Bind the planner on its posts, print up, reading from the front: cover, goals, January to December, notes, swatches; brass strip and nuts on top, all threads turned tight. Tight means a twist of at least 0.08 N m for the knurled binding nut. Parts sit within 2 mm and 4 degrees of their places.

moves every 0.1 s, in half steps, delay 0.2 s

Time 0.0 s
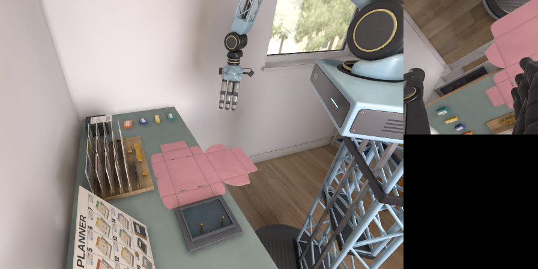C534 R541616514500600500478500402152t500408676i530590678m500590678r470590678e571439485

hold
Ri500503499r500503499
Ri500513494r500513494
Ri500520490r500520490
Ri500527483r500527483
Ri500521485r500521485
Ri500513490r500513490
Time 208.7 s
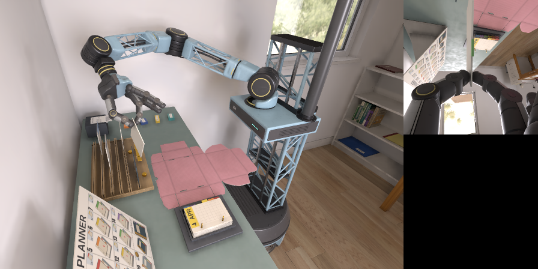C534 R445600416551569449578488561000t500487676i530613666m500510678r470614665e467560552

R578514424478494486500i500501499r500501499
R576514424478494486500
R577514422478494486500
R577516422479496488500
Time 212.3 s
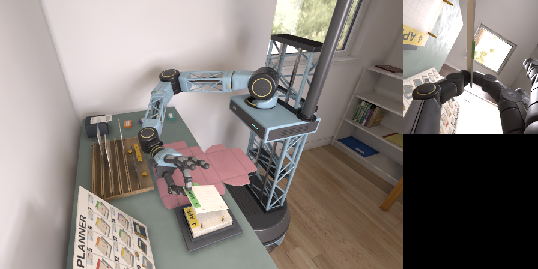C534 R490640379556511418537408513000t500489675i530596676m500508677r470596675e462610548

R500544510518514470500
R503544510519512472500
R504542509519512472500
R502534506515510477500
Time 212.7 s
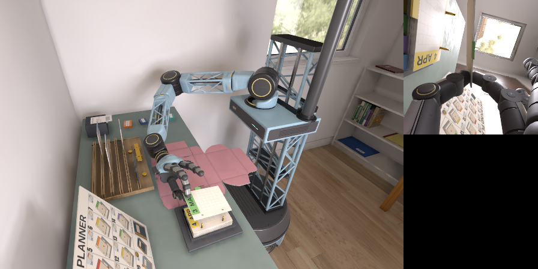C534 R490648380551511414518402499000t500489675i530596676m500508677r470596675e463613551

R501526504510508483500
R500514503506504491500
hold
hold
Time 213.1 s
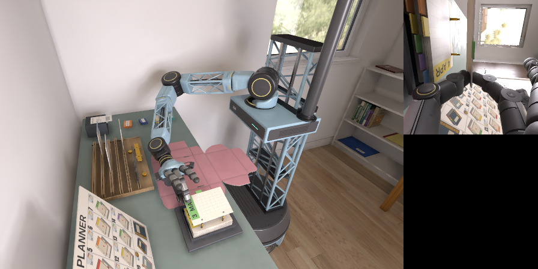C534 R491655381547511412502401488000t500489675i530596676m500508677r470596675e464615553

hold
R503504498501502502500
R504510499
R504512499501502502500
R503508500
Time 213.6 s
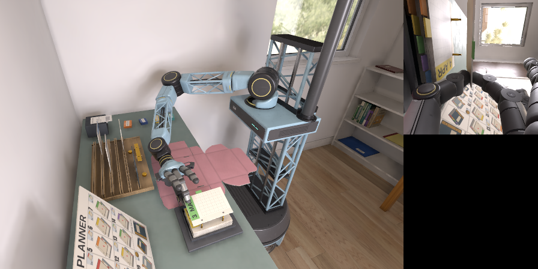C534 R491656381546512412502401487000t500489675i530596676m500508677r470596675e464614553

R502502499500502500500
R500500500
hold
hold
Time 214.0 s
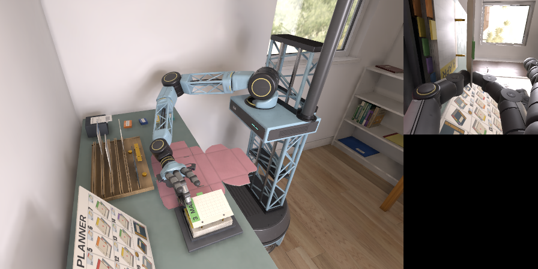C534 R492658381545513411503401487000t500489675i530596676m500508677r470596675e464615553

R500500500503500500500
R501502502504502502500
R501506502
R500510500
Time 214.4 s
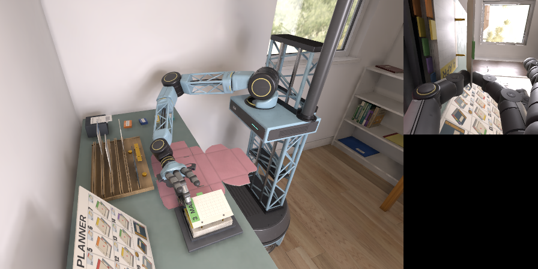C534 R491658381544514412503401486000t500489675i530596676m500508677r470596675e464614553

R500512500
R500514500503500500500
R502508499507500503500
R503500498511500505500
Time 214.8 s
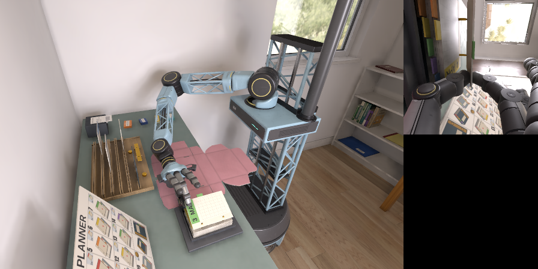C534 R492660381544515411503401485000t500489675i530596676m500508677r470596675e464615553

R502496496515500507500
R502496496515500504500
R502496496510500503500
hold
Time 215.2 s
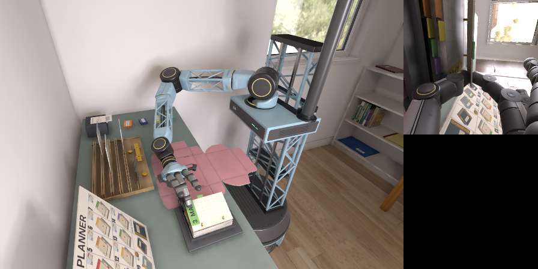C534 R492661381543522412506403478000t500489675i530596676m500508677r470596675e462606550

hold
R500500500
Rt500517492i500498501m500472485r500498501
Rt500512495m500480490
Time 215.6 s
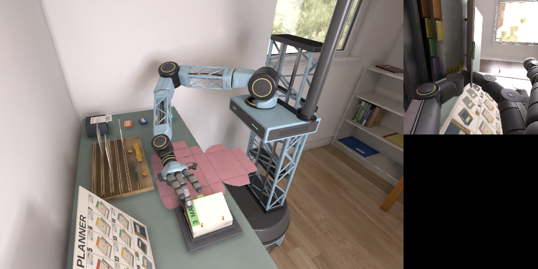C534 R492660381543526414508404474000t500489676i530594676m500508678r470595676e461600548

R503500500t500508497m500485493
R504500502t500506498m500488495
R508500504t500505498m500491496
R519500506t500504499i500503499m500493497r500502499
R530500511500498500500t500503499i500506497m500494497r500506497
R533500511t500502499i500510495m500495498r500510495
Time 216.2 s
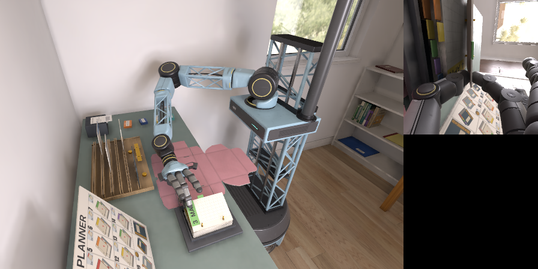C534 R492660381542526413508404474000t500488676i530594677m500509678r470594676e461600549

R530500511i500511494m500496498r500512494
R520500508i500511494r500511494
Ri500509494m500497499r500509494
Ri500508495r500507495
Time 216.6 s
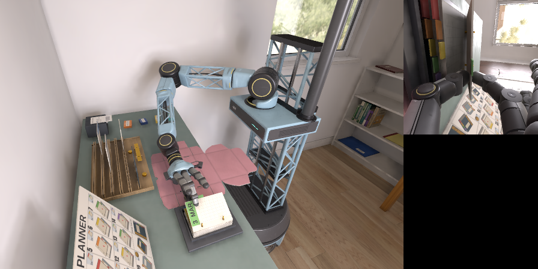C534 R499660383543526414508404474000t500487676i530607670m500509678r470607670e462601551

Rt500502499i500506495m500497499r500506496
Ri500503498m500498499r500503498
R500498500t500501500i500498501m500499500r500499501
R500496503t500499500i500496503m500501500r500496503
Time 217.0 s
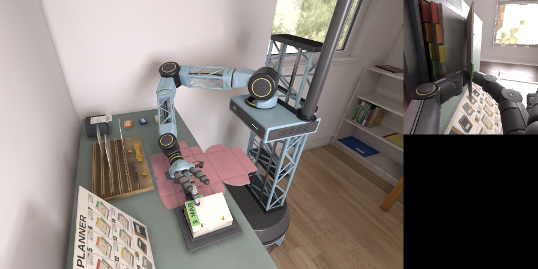C534 R499660383543526414508404474000t500487676i530615665m500510678r470615665e462601551

R499496506
R495494511t500499500r500498501
R490496527t500499500m500501500
R484494543t500497500m500503500
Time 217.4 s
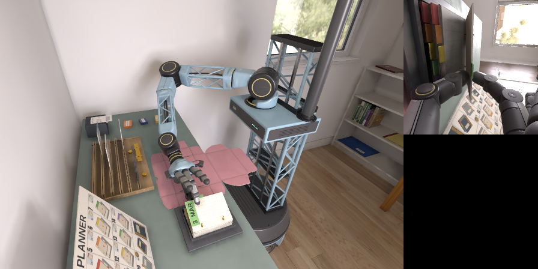C534 R498660385543527414508404474002t500486677i530611667m500511678r470611667e462600552

R483474542503492508500
R487450527504484516500
R492432516505478521500i500503498r500502498
R490426517507474524500i500508494r500508495
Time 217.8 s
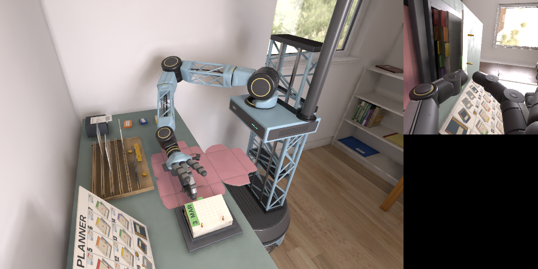C534 R495656392545529416512404474007t500483677i530611668m500513678r470611667e464595558

R480430527509474526500t500501500i500510492r500509494
R471438535507474524500t500501499i500509493r500508494
R459452549507472524500i500506495r500504496
R449462559507472524500i500503497r500505496
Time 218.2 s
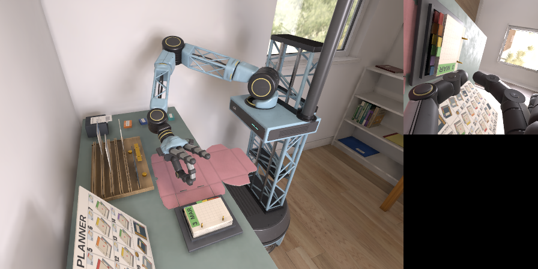C534 R491640398553544427536411473007t500483676i530621660m500514678r470620661e467563554

R440472568507474524500i500501499
R434478577507474524500i500504496
R432484581507474524500r500504496
R433488578507476524500i500504496
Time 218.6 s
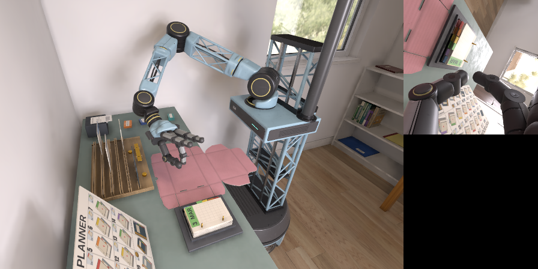C534 R481635411556555439554419477006t500484676i530621660m500514678r470622660e471552555

R433488578509476523500i500504496
R433488578509476523500r500504496
R433488578509476523500
R434488579509476523500
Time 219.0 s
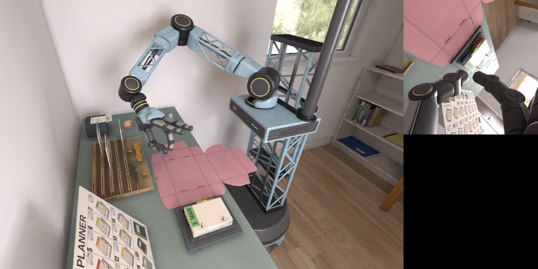C534 R467632428555568452571431484006t500484676i530622660m500514678r470621660e476544558

R434488579507476524500
R434488579507476524500
R434488579509476523500
R434490579509476523500
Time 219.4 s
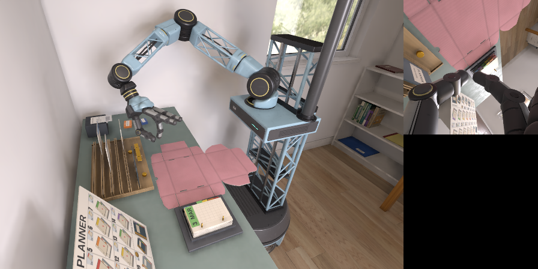C534 R453629446550579464583445495006t500484676i530622660m500514678r470621660e479538561

R434490579509476523500
R434488579507476524500e514490512
R434488579507476524500e513494518
R434490579507478524500e514492517
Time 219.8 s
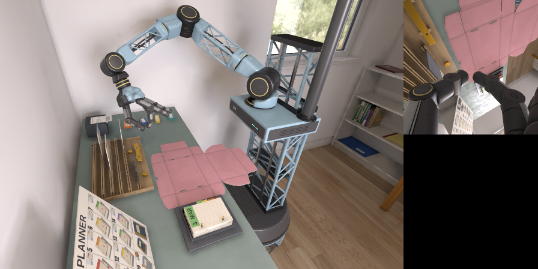C534 R439627463541588477591459508006t500484676i530622660m500514678r470621660e483534563

R434490579509478526500e515488514
R434492579510478525500
R430494577509476523500
R425500571507478524500
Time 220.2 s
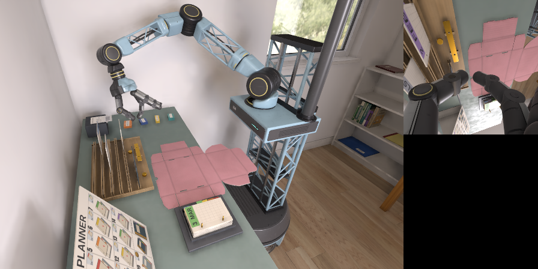C534 R424625480528595487594475522006t500484676i530622660m500514678r470621660e486533567

R420514553507482520500
R417526532506486515500
R427536508504492509500
R447534491e468536479
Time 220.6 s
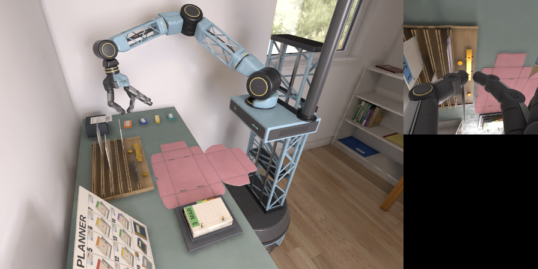C534 R408626494516599494593487535006t500484676i530622660m500514678r470621660e487533568

R473520490
hold
R499500498500500503500
hold
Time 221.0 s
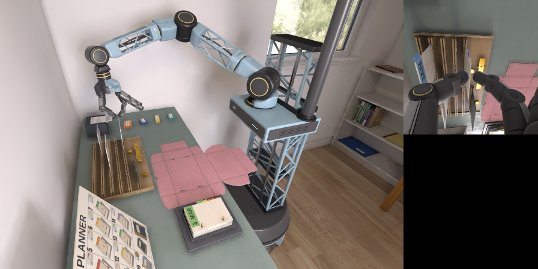C534 R399632493514599496592488537006t500484676i530622660m500514678r470621660e480540564

R499504498
R504516499
R506530498
R504538499
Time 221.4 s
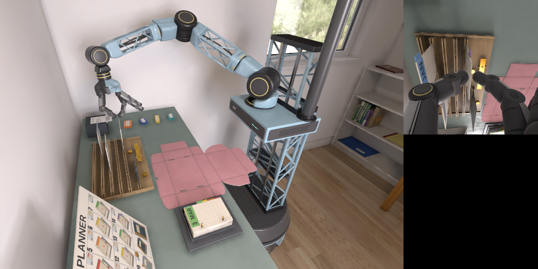C534 R399632493513599496592490537006t500484676i530622660m500514678r470621660e480540564

R501538502
R500530500
R502522499
R502512499
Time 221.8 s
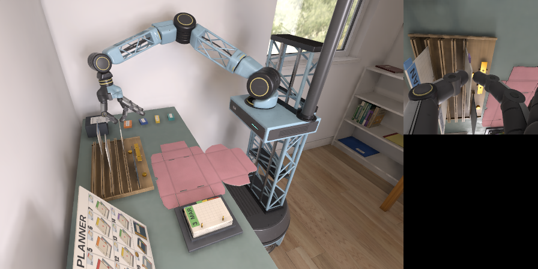C534 R399640493513599496592489537006t500484676i530622660m500514678r470621660e479543565

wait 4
R500498500
hold
hold
hold
Rt500503500i500503497m500496500r500503497
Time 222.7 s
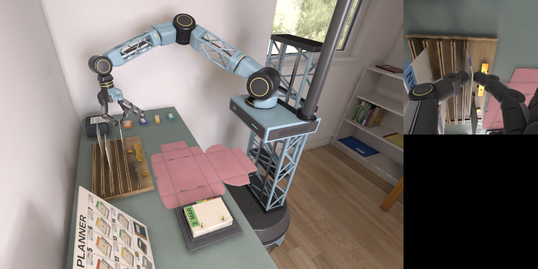C534 R399642493513599496592490537006t500484676i530622660m500514678r470621660e479544565

R500502500t500504500m500495500
Rt500504500m500494500
R500500500t500504500
R500494500t500503499i500503497m500494497
R500486500t500510495i500500499m500483491r500501499
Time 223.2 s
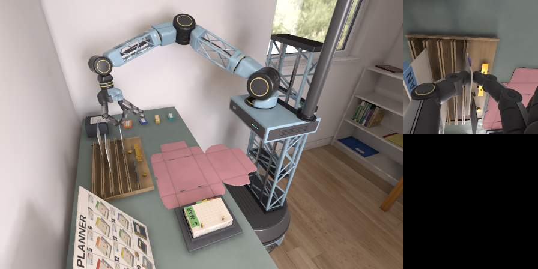C534 R399642493513599496592490537000t500487676i530621660m500510679r470620661e479544565

R500466500t500516492i500497503m500474485r500497502
R500446500t500517491i500494505m500473484r500494505e512480499
R501424502t500517492i500494504m500472485r500494505e515470497
R500408500i500493505r500496503e518462494
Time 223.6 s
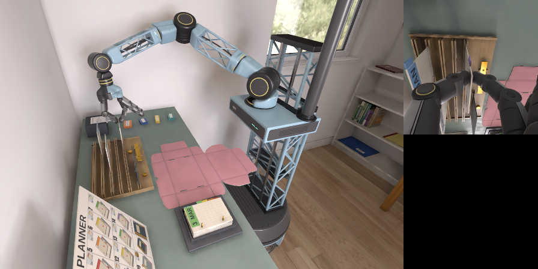C534 R399637493513599496592490537000t500488675i530617664m500508678r470616665e479542564

R500400500i500495504r500496503e517460490
R503402500i500493504e516462488
R507404503i500497502e520460490
R516404506e526458496
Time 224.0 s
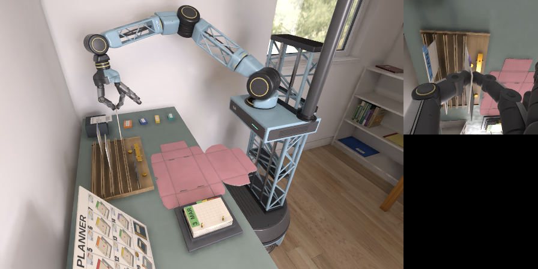C534 R399618493513599496592490537000t500489675i530610669m500508678r470610669e483535563

R539418514
R555436522
R542464517
R515488507
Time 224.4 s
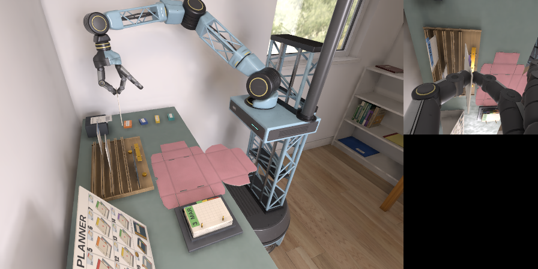C534 R407598496512599496593490537000t500489675i530605673m500508678r470609670e493522565

hold
hold
hold
hold
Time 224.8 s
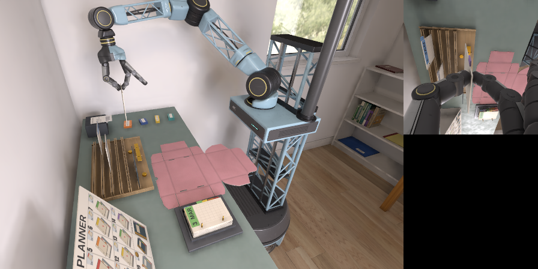C534 R409596496513599496592490537000t500489675i530605672m500508678r470609670e495521566

R525504463491498494500t500512495m500479490r500499501
R550506425482494488500t500509496m500484493
R560506408479492488500t500507497m500488495e487520507
R558506409478492486500t500505498m500490496e484526509
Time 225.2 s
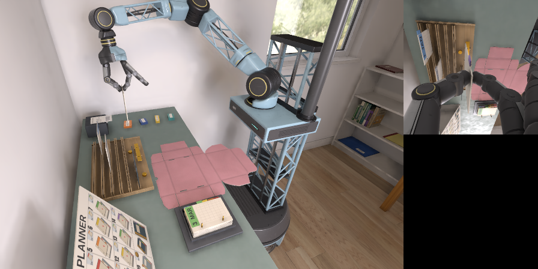C534 R412597491516598491592489538000t500488675i530605672m500508678r470608670e494522566

R560508412478494486500t500504499m500492497e483528507
R561508410478494486500t500503499i500505497m500493498r500503498
R561506407477492485500i500506496m500494498r500505497
R560508408475492486500t500503499i500507495m500495498r500506495
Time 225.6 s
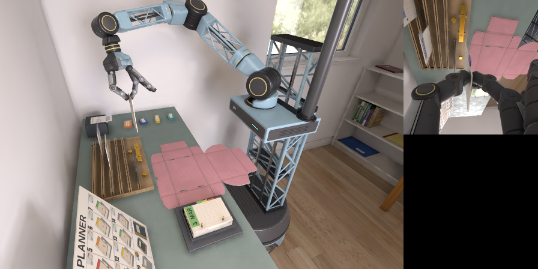C534 R425598472525594478589487544000t500487676i530605672m500509678r470606672e491526567

R558508409475494486500i500506496r500506495
R561508410477494485500t500502499i500505496m500496498r500504497
R560508408478494486500r500499500
R560510408476494488500r500499501
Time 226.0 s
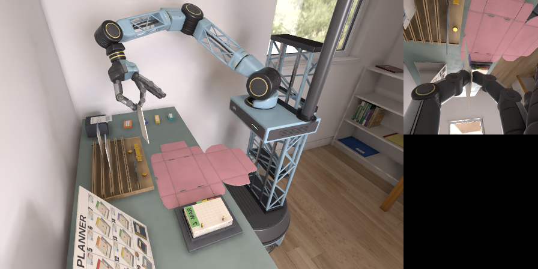C534 R438600452536587465585486551000t500487676i530613667m500509679r470612667e487532567

R561508410475494486500i500499500r500500499
R561508410475494486500m500497498r500502499
R560510408476494488500r500502498
R561510407476494488500i500501499m500497499r500502499
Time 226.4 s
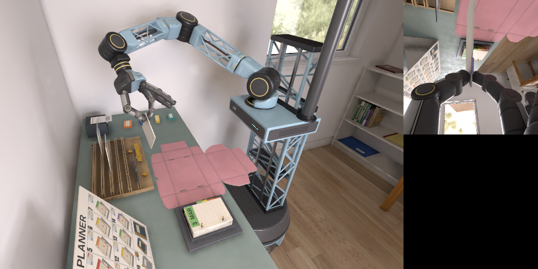C534 R451602433546576454581486557000t500487676i530613666m500509678r470612667e480541564

R560510408477494485500i500502499
R560510408477494485500r500501499
R560510408476494488500
R561510407476494488500r500501499
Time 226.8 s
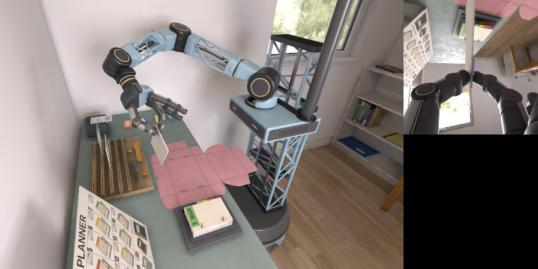C534 R464604413555563445577488563000t500487676i530615665m500510678r470614665e472553558

R561510407476494488500
R560510408475494486500
R560510408475494486500
R558512409478494486500
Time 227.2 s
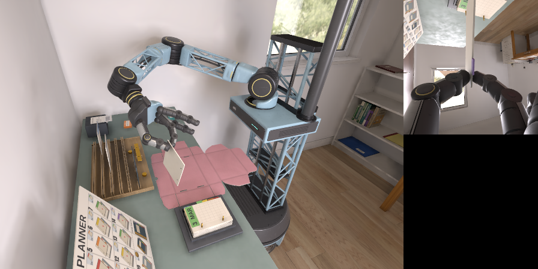C534 R477605393563548439572492569000t500487676i530615665m500510678r470615665e464567548

R550510422482496488500e477598440
R541506441484498492500e483610453
R521504468e490576473
R506502488496500498500e496530491
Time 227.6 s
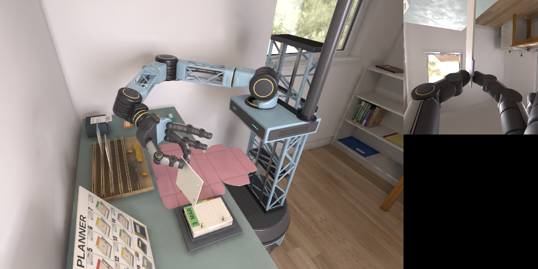C534 R488607375570534437568495573000t500487676i530615665m500510678r470615665e458585535

R502498499
hold
Rt500504499i500501499m500494498r500501499
Rt500510496i500499501m500484493r500499501
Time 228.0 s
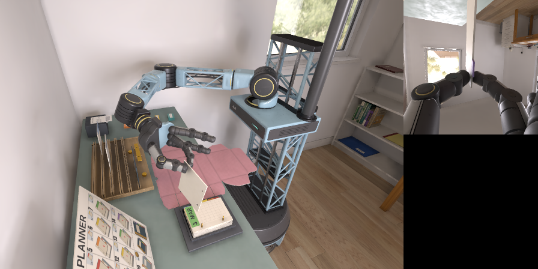C534 R490607373570531436568497573000t500487676i530615665m500510678r470615665e457595532

Rt500516492i500495504m500474486r500494504
R500506503504504492500t500520490i500492505m500470483r500492505
R501514504508508484500i500493505m500470483r500492505
R501524504514510478500i500493504r500492505
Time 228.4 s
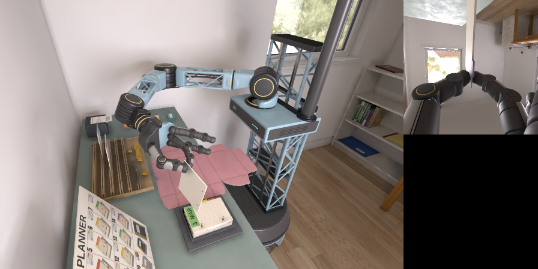C534 R490608373570530435569494572000t500489675i530611668m500508678r470610668e457595532

R501530504517512473500i500493504r500492505
R502530506518512470500r500492504
R500530507518514470500i500495503r500492504
R500530507519514472500i500495502
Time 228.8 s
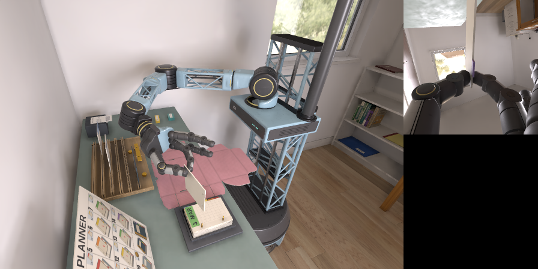C534 R490613374570524433572473564000t500489675i530602673m500508678r470601673e457599535

R499530506519512472500
R500530507517512473500
R502532506516514471500i500497501
R502530506518514470500
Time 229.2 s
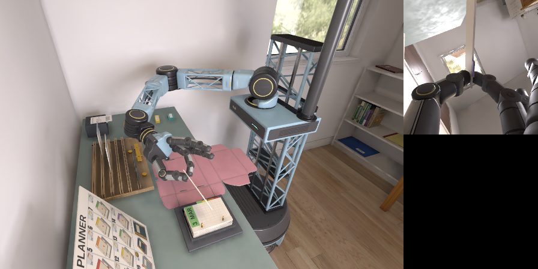C534 R490620375568519429569449552000t500489675i530597675m500508678r470596676e458601539

R502532506519512472500
R500534507519512472500
R501538509519514472500
R501538509518514470500
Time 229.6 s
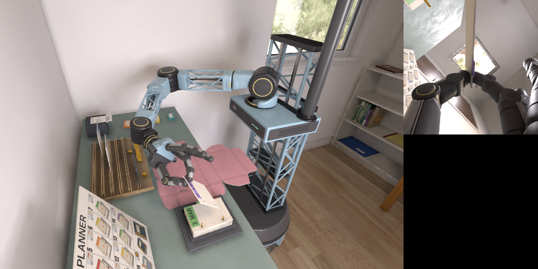C534 R491627376564515425560429537000t500489675i530595676m500508678r470595676e460604543

R503540508518514470500
R500542507519514472500
R501542509517512473500
R503544508517512473500
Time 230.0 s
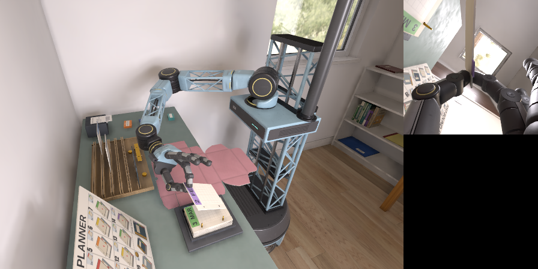C534 R491634378559512420547415522000t500489675i530595676m500508678r470595676e461607546

R501544509519514472500
R501544509518514470500
R501544509518514470500
R503544508519512472500
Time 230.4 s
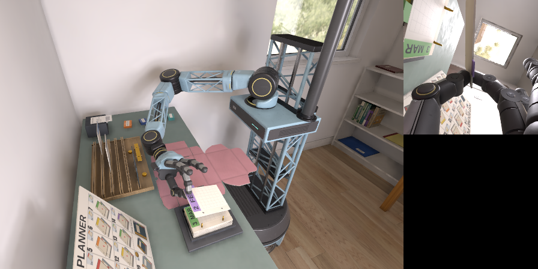C534 R491643379553511416529405506000t500489675i530595676m500508678r470595676e462609549

R504542509517512473500
R500534507515512477500
R499526506512508482500
R502514503506504491500
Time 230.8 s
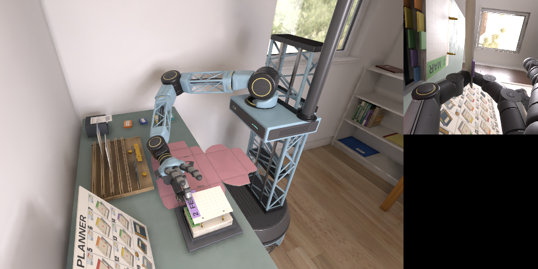C534 R491653381548511413508401492000t500489675i530595676m500508678r470595676e463613552

hold
hold
hold
R502504499500502500500
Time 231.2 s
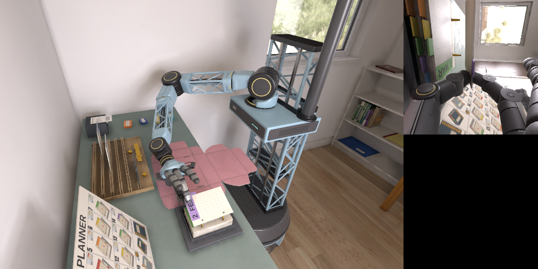C534 R491655382546512412502401488000t500489675i530595676m500508678r470595676e464614553

R503508500500504500500
R504510502498504501500
R503506500498504501500
hold
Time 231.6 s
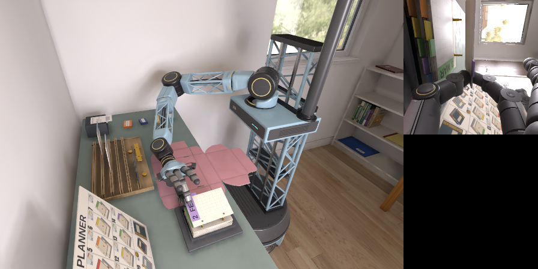C534 R492657382544511411502401488000t500489675i530595676m500508678r470595676e465616554

R500500500
hold
R500500500
hold
R500502500
R501506502
R501510502
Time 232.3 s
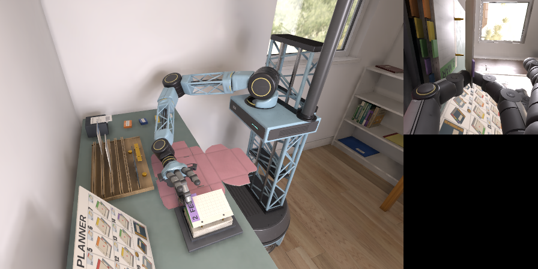C534 R492657381543511410502401488000t500489675i530595676m500508678r470595676e465617554

R500510500
R500506497506500501500
R500504497511500505500
R500502497511500505500
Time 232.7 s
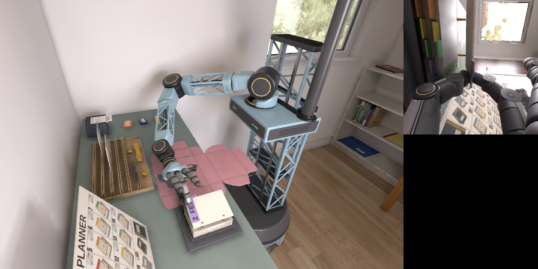C534 R492659382543512410502401488000t500489675i530595676m500508678r470595676e465617554

R502502499510502503500
R503502500507500503500
R502500499507500503500
R500500497
